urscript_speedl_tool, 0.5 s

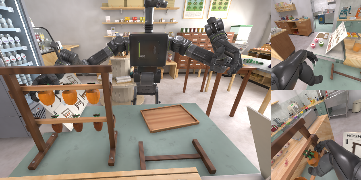R -355 225 438, 38 52 -77, -92 21 -32, 62, tips 15 8 125, 24 84 125, 6 85 125, -10 42 57, -22 41 52. L 364 150 515, -38 86 -33, -65 0 76, 51, tips 15 -14 125, 24 -80 125, 6 -80 126, -10 -40 66, -21 -39 59. Base. Camera 491, 0 43 90, 100 1 0

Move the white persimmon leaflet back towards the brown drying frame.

speedl(in_tool([-0.027, 0.002, -0.160, 0.02, -0.23, -0.08]), a=5) # right
rq_move(84) # right
set_thumb([0.000, 0.000, 0.000]) # right
set_index([0.000, 0.000, 0.000]) # right
set_middle([0.000, 0.000, 0.000]) # right
set_ring([0.000, -0.003, 0.010]) # right
set_little([0.002, -0.003, 0.012]) # right
speedl(in_tool([0.000, 0.001, -0.001, 0.00, 0.00, 0.00]), a=5) # left
rq_move(118) # left
set_thumb([0.000, 0.000, 0.000]) # left
set_index([0.000, 0.000, 0.000]) # left
set_middle([0.000, 0.000, 0.000]) # left
set_ring([0.000, 0.000, 0.000]) # left
set_little([0.000, 0.000, 0.000]) # left
set_base([0.000, 0.000, 0.000])
